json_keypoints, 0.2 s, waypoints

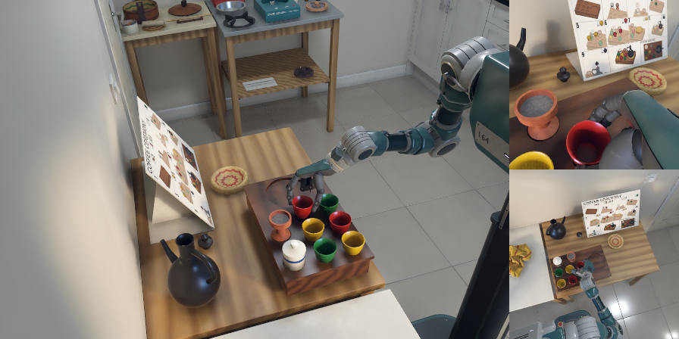R 440 -233 980, 37 35 -86, 68 -73 0, 47, tips 15 13 124, 24 76 126, 6 75 126, -10 43 56, -22 42 51. Base. Camera 775 615 1836, -19 -76 -63, -96 28 -6
{"arm": {"points": [395.1, -275.6, 1082.5, 417.1, -208.7, 979.7, 463.0, -257.8, 979.5], "thumb": [14.6, 13.5, 124.5], "index": [23.6, 76.5, 125.8], "middle": [5.8, 74.7, 125.5], "ring": [-10.1, 43.2, 55.7], "little": [-21.8, 41.6, 51.2]}, "base": [0.0, 0.0, 0.000]}

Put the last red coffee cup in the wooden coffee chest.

{"arm": {"points": [395.2, -275.6, 1080.2, 422.1, -213.9, 977.4, 458.1, -252.3, 977.3], "thumb": [15.1, 25.9, 123.4], "index": [23.5, 70.7, 124.4], "middle": [5.8, 68.0, 124.1], "ring": [-10.2, 43.5, 55.5], "little": [-21.4, 41.6, 51.3]}, "base": [0.0, -0.1, 0.000]}
